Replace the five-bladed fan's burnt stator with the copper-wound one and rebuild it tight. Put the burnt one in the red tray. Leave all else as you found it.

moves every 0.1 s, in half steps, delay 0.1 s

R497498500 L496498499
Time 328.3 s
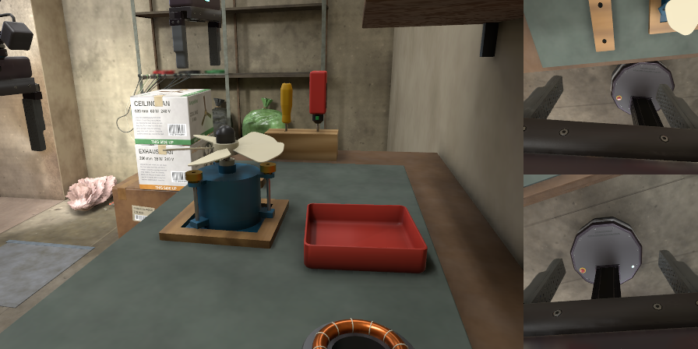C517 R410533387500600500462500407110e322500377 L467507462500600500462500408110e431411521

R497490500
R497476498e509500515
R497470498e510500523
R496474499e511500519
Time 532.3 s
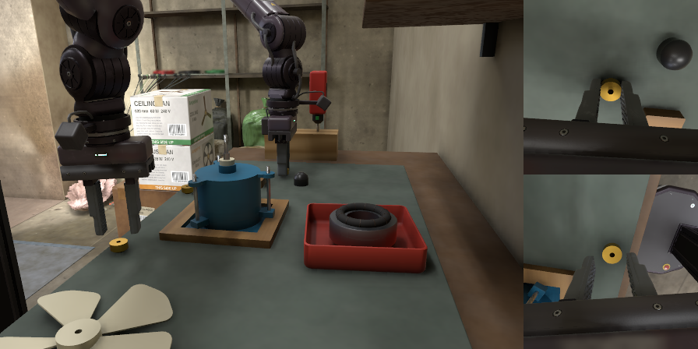C517 R446560387500600500403500478036e434442331 L508566476500600500481500402022e466447514

R497498500500426500500
R498498499500444500500
R498498499500468500500
hold
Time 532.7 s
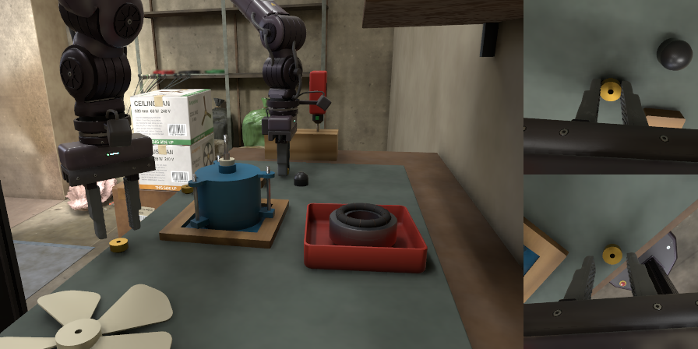C517 R446560387500600500425500434036e437439333 L508566476500600500481500402022e466447514

hold
R494514498 L497476495501498498500
R494526495 L495456483
R495526496 L492450458500496500500
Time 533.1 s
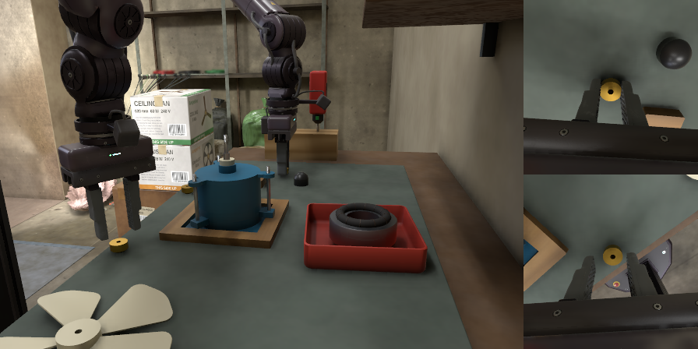C517 R446561387500600500426500432036e437439333 L508564475500600500482500402022e466446515

R498520499498500499463 L489452430e517482472
R498512499 L489452413500496500500
L487454406500494500500
R497500498 L487456400
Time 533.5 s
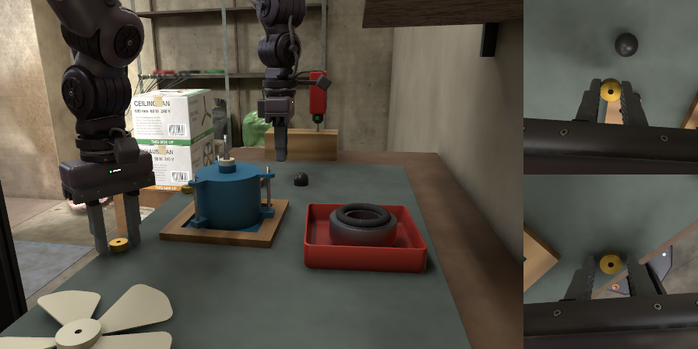C517 R446566387500600499426500432035e437443335 L506552459500600500485500401022e469442509

L487460400500496500500
L487460400500494500500e518492425
L485460399500496500500e515490420
L487462400500496500500e510494416
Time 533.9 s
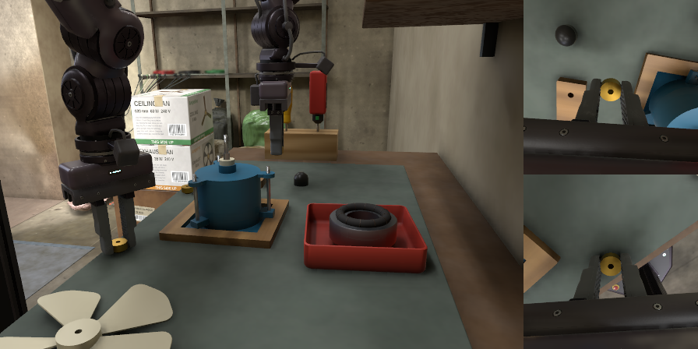C517 R446566387500600499426500432022e437443335 L504544440500600500489500401022e472441498

L485466402500494500500e505496415
L488466409
L489470420500496500500
L490478439
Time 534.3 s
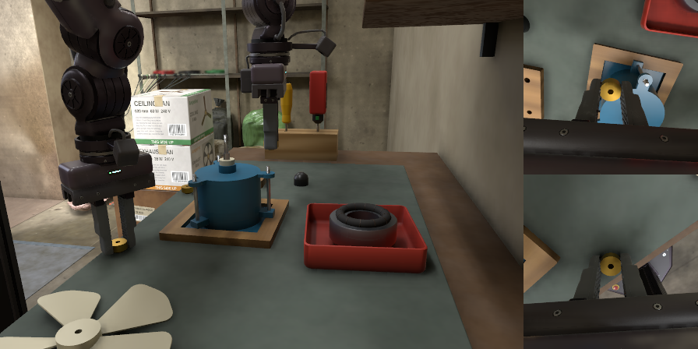C517 R446566386500600500426500432022e437443335 L501537418500600500492500400022e473439481

L492484458
L496492482
hold
hold
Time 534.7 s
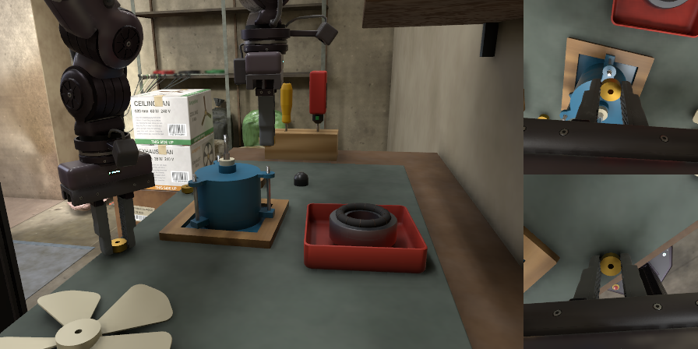C517 R446566386500600500426500432022e437443335 L500533408500600500493500400022e472439471

hold
hold
hold
R499500504 L496498505
L498498506
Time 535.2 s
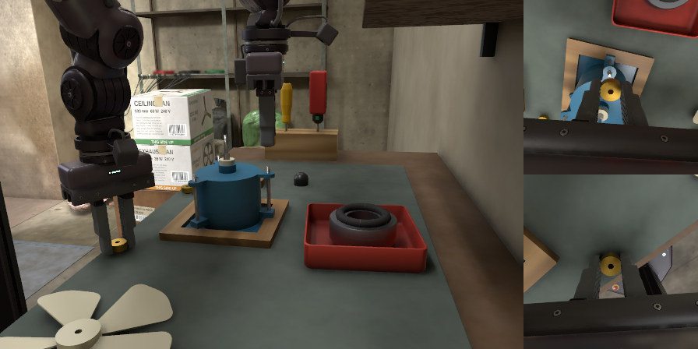C517 R446566386500600499426500432022e437443335 L500534408500600500493500400022e472439471

hold
hold
hold
R500482503501504498500 L498516503500496500500
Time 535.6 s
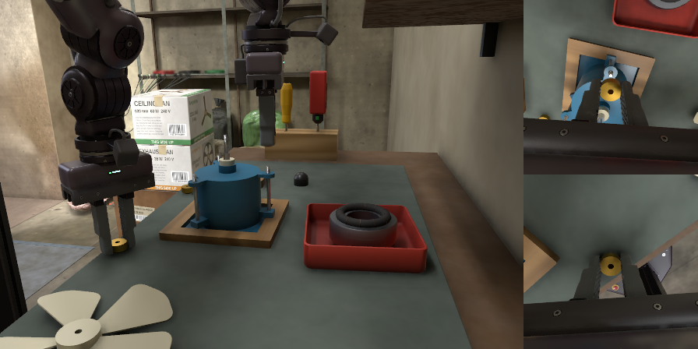C517 R446566386500600499426499432022e437443335 L500534408500600500493500400022e472439472

R502460497501510498500 L498530503500494500500
R510440477500516500500 L496532502
R518430458502520501500 L496526502
R522426443500522500500 L496518502
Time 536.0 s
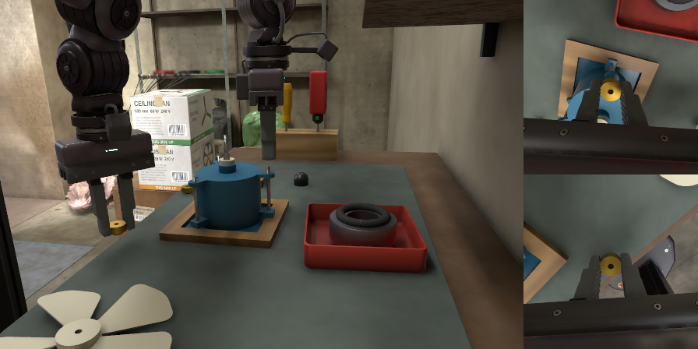C517 R448554381500600500419500441022e433434327 L500541409500600500496500400022e471443470

R523426434500524500500 L497512500
R526428431499524502500 L497510500
R527432433499522502500 L498510503
R527438437500520500500
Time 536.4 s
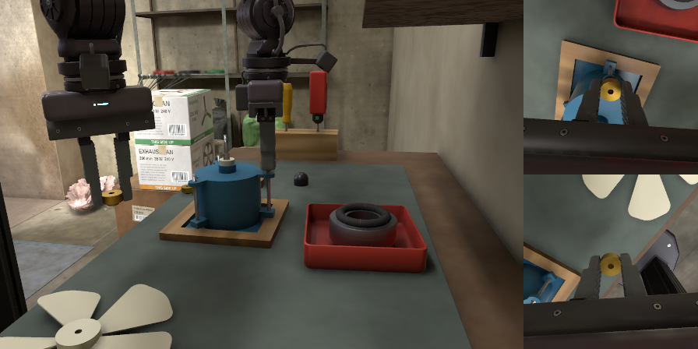C517 R454538366500600500410500456022e422423316 L500543408500600500496500400022e470444469

R523446444500518500500 L498502503
R518460458500514500500
R512474471497510500500
R505486487497506500500
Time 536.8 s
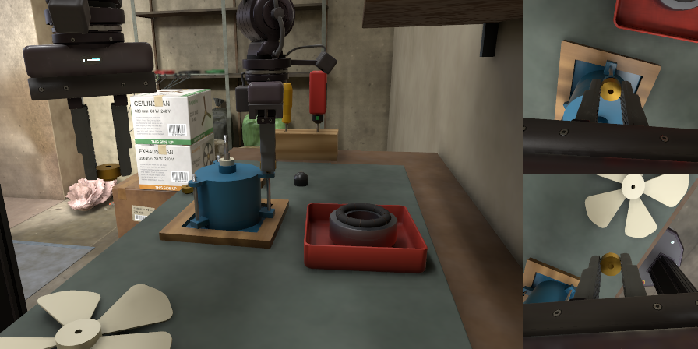C517 R458529356500600500406500467022e415419312 L500543408500600500496500400022e470444469

hold
hold
hold
L498502503498522499500
L498502503498550499500e502488491
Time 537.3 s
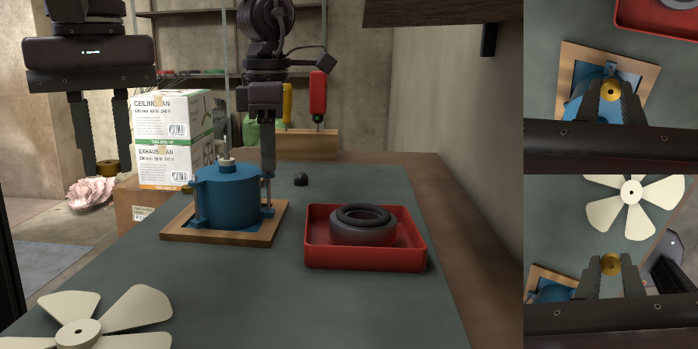C517 R458529355500600500405500468022e415418311 L500543408500600500496500400022e470444469

L498502503500578500500
L498502503500598500500
L498502503500608500500e502472481
L498502503500610500500
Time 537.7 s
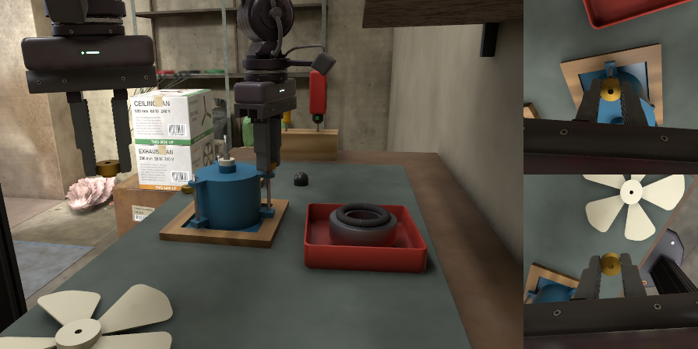C517 R458529355500600500405500468022e415418311 L500543408500600500436500423022e471438467

L499500504501610498500
L499500504501610498500
L499500504500608500500
L499500504500608500500
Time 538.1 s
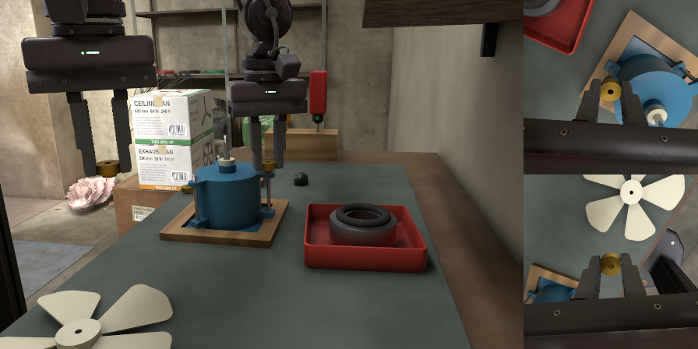C517 R458529355500600500405500468022e415418311 L500543408500600500400500496022e471433465

L499500504501608498500e497498488
L499500504501608498500e497506495
L499500504500608500500e498504493
L499500504500608500500e497502495
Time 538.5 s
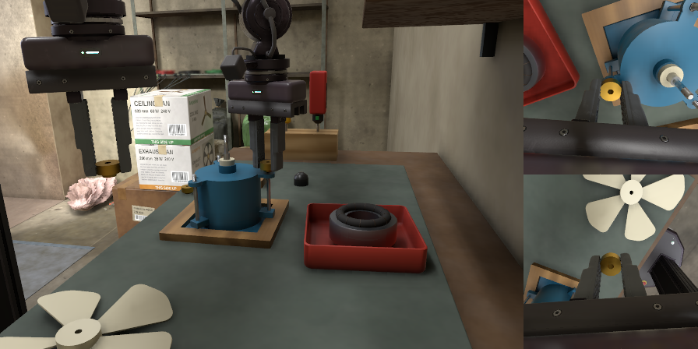C517 R458529355500600500405500468022e415418312 L499543408500600500430500571022e471431464

L499500504498608499500e500502497
L500500503498608499500e500508497
L500500503500608500500e497508495
L500500503498608499500e499504494
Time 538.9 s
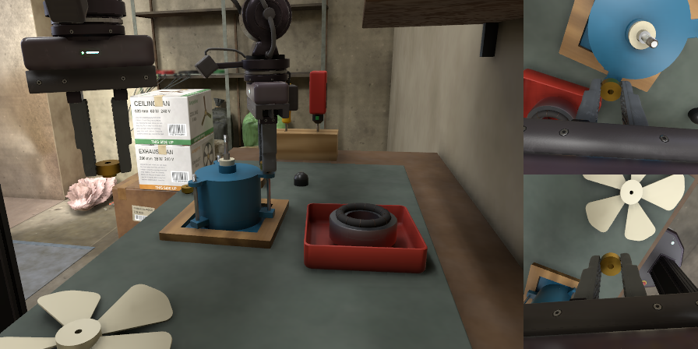C517 R458529355500600500405500468022e415418311 L499543408500600500506500600022e471432464

L500500503498608499500e498504499
L500498503500608500500e498504493
L500498503500608500500e497502495
L500498503498608499500e500504497
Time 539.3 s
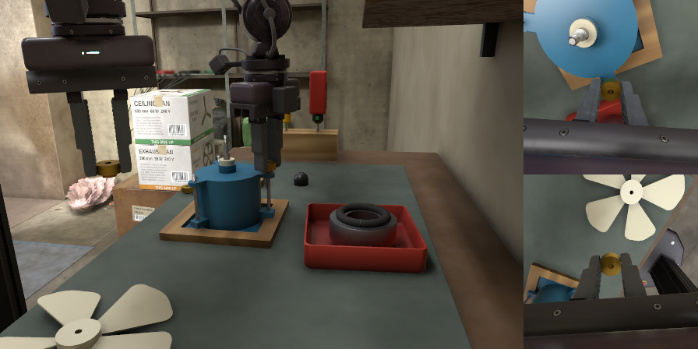C517 R458529355500600500405500468022e415418311 L499543408500600500578500563022e471431464

L500498503498608499500e500504497
L500498503500608500500e497504495
L499498502500608500500e497506495
L499498502498608499500e499502494
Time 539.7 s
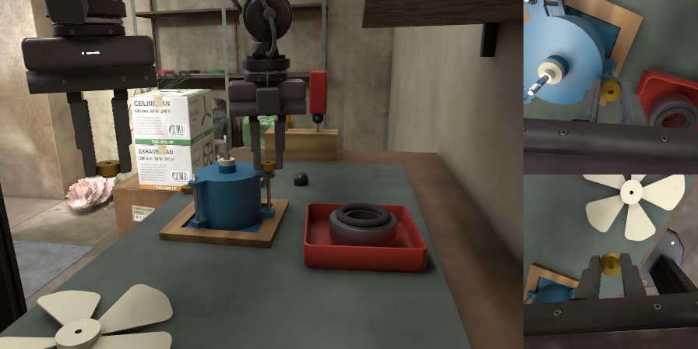C517 R458529355500600500405500468022e415418311 L500544408500600500599500485022e471432464

L499498502500608500500e496496489
L499498502500606500500
L499498502498586499500
L498498503500562500511
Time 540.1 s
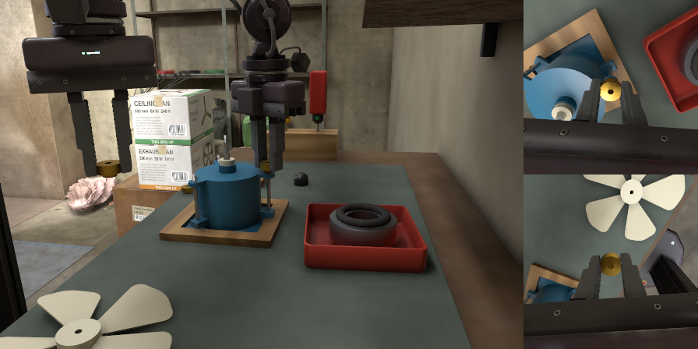C517 R458529355500600500405500468022e415418311 L500544408500600500558500419022e471428462

L498498503500536500500
L498498503498516499500
L498498503500506500500
hold
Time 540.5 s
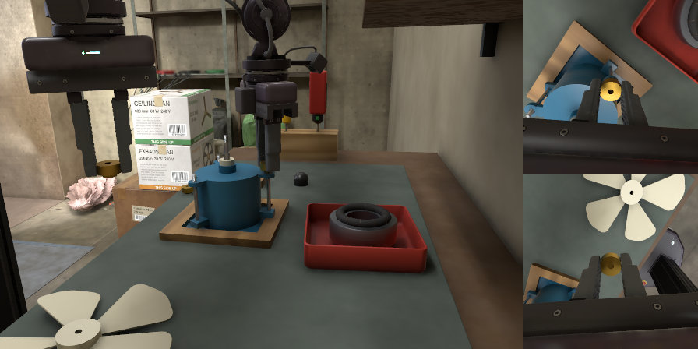C517 R459529355500600500405500468022e415418311 L500544408500600500537500407030e471427461

hold
hold
hold
L498498503498476499500
L498498503498450499500
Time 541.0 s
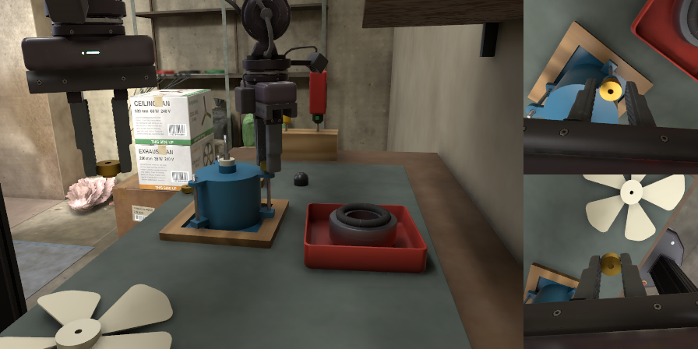C517 R458529355500600500405500468022e415418311 L500543408500600500537500407033e471427461

L498498503500424500500
L498500503500402500500
L498500503500394500500
L498498503500392500500
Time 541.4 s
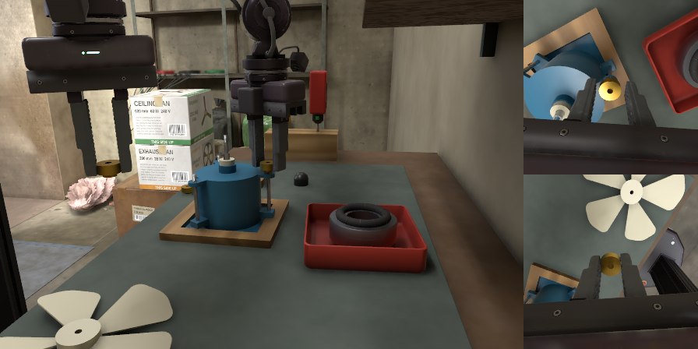C517 R458529355500600500405500468022e415418311 L500543408500600500581500441033e471431464

L498498503500392500500
L498498503500392500500
L498498503500392500500
L498498503498392499500
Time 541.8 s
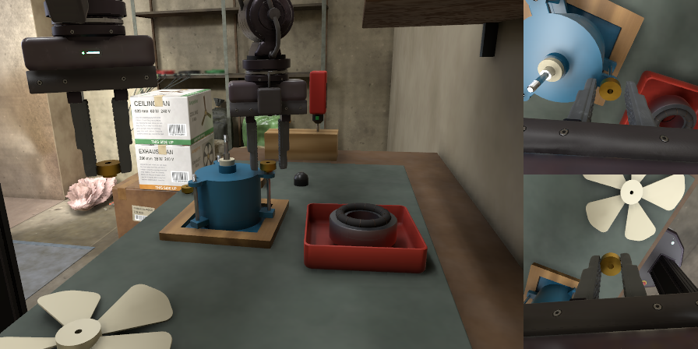C517 R458529355500600500405500468022e415418311 L500543408500600500595500530033e471440468

L498500503498392499500
L498500503500392500500
L498498503500394500500
L499498502500392500500
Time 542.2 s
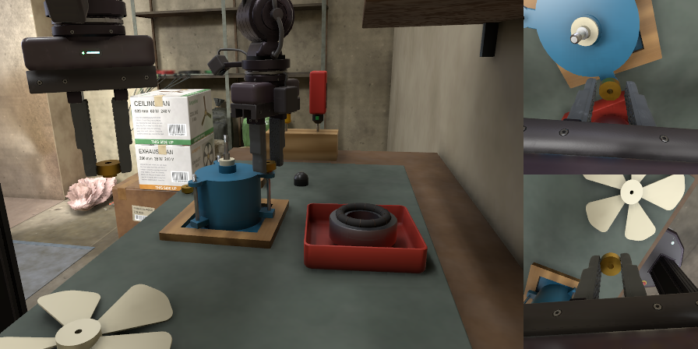C517 R458529355500600500405500468022e415418311 L500543408500600500542500591033e470446470

L498498503500392500500
L496498502500394500500
L498498503500392500500
L496498502500392500500
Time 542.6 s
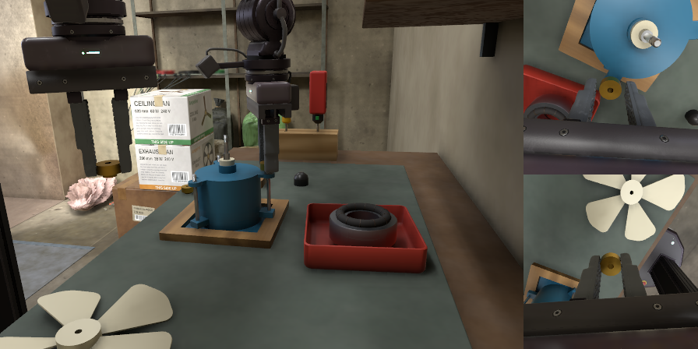C517 R458529355500600500405500468022e415418311 L500543408500600500471500596033e469450471

L498500503500392500500
L498500503500392500500
L496498502498392499500
L496498502500392500500
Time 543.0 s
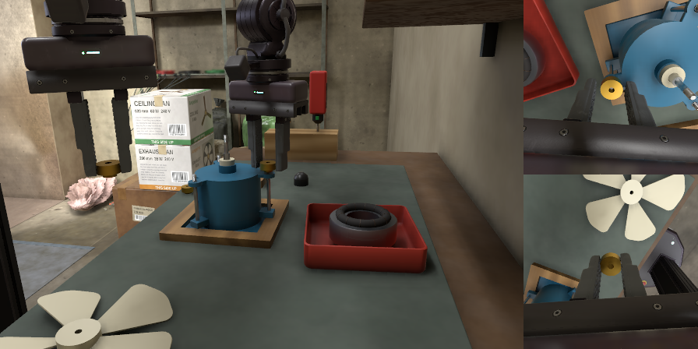C517 R458529355500600500405500468022e415418311 L500544408500600500406500533033e467456472

L498498503500394500500
L499498502500392500500
L498498503500392500500
L498498503500392500500
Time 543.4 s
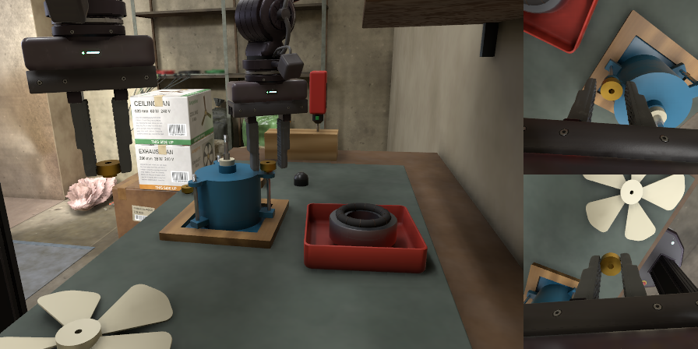C517 R458529355500600500405500468022e415418311 L500543408500600500412500453033e464460471

L498498503500392500500
L496500505500396500500
L498498503498416499500
L496498502498438499467
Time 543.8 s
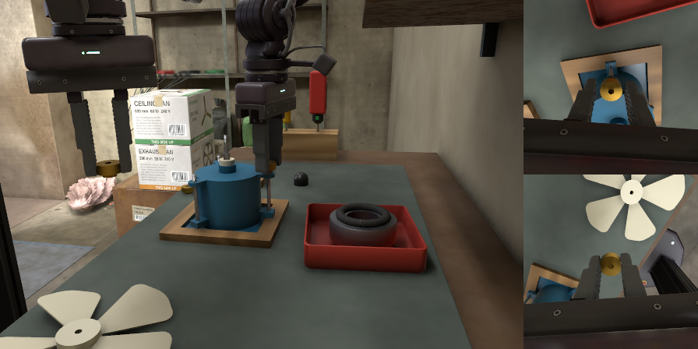C517 R458529355500600500405500468022e415418311 L500544408500600500472500404033e462464471

L498498503500464500500
hold
L499498502500518500500
L498498503500546500500
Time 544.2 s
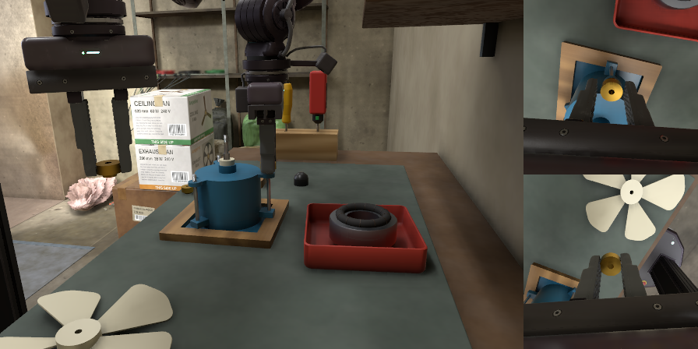C517 R458529355500600500405500468022e415418311 L500544408500600500492500400024e462464471

L498498503500576500500e510480497
L498498503500598500500
L498498503500606500500
L498498503500608500500
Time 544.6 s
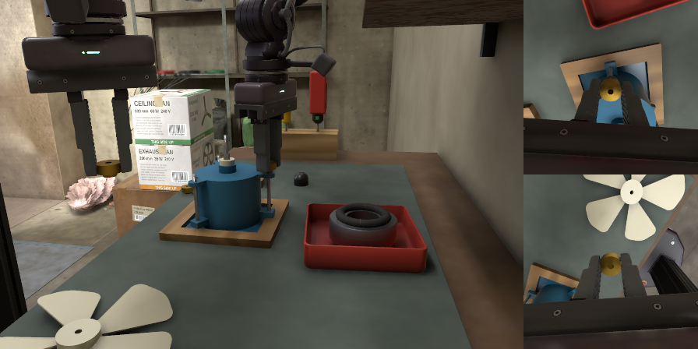C517 R459529355500600500405500468022e415418311 L500544408500600500444500417024e463462471

L499498504500608500500
L499498504500608500500
L499498504500608500500
L499498504500608500500
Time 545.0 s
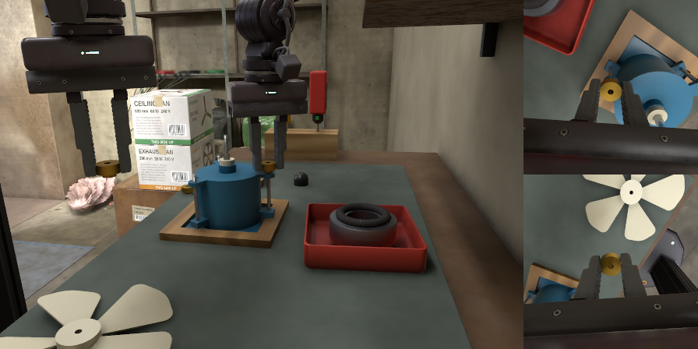C517 R458529355500600500405500468022e415418311 L500544408500600500400500497024e466457471

L499498504500606500500
L499498504500608500500
L499498504500608500500e509472492
L499498504500608500500
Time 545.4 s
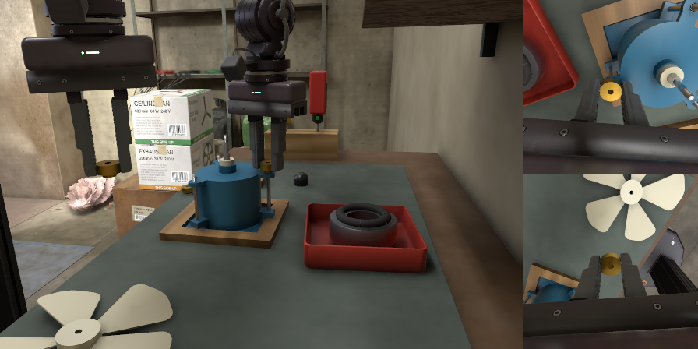C517 R458529355500600500405500468022e415418312 L499544408500600500430500572024e468452471

L499498504500608497500
L500498503500608497500
L500498503500608500500
L500498503500608500500
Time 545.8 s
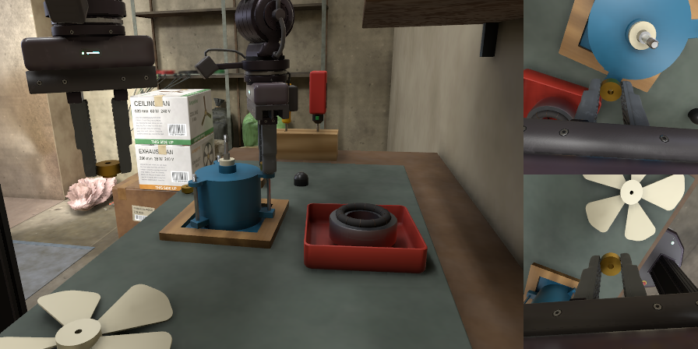C517 R458529355500600500405500468022e415418312 L499544408500600500506500600024e470447470

L500498503498608499500
L500498503498608499500
L500498503500608497500
L500498503500608497500
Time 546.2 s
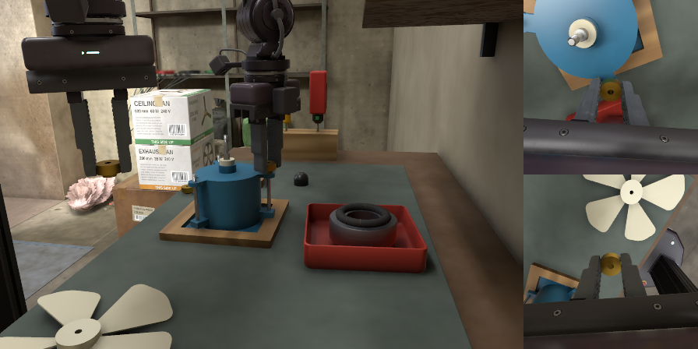C517 R458529355500600500405500468022e415418312 L499544408500600500578500563024e471442469

L499498502500608500500
L499498502500608500500
L499498502500608500500
L499498502500608500500
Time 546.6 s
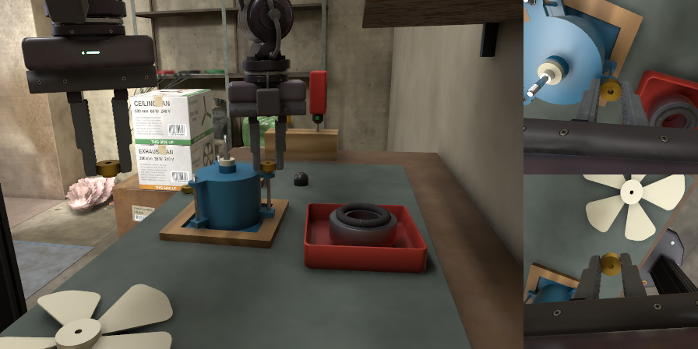C517 R458529355500600500405500468022e415418312 L500544408500600500599500485024e471436466

L499498502498608499500
L499498502500604500500
L499498502500586500500
L498498503498562499510
